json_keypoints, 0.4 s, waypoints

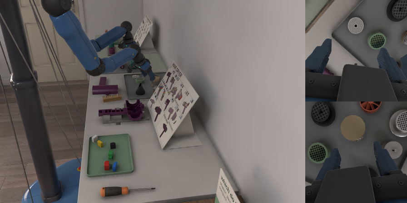R 582 98 91, 47 16 -87, 32 -95 0, 68. L 530 287 144, 15 2 -99, 42 -91 4, 94. Base. Camera 25 -1393 802, 32 81 -49, 93 -36 1
{"right": {"points": [526.1, 78.8, 195.7, 567.9, 139.2, 91.1, 596.4, 56.0, 91.4]}, "left": {"points": [512.6, 284.0, 263.1, 554.3, 235.2, 146.8, 506.5, 338.5, 142.1]}, "base": [0.0, 0.0, 0.000]}

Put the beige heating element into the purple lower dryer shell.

{"right": {"points": [562.0, 91.8, 136.3, 604.7, 152.5, 32.3, 632.7, 69.1, 32.3]}, "left": {"points": [512.2, 283.6, 263.4, 554.0, 234.7, 147.1, 506.1, 338.0, 142.4]}, "base": [-0.1, 0.1, 0.000]}
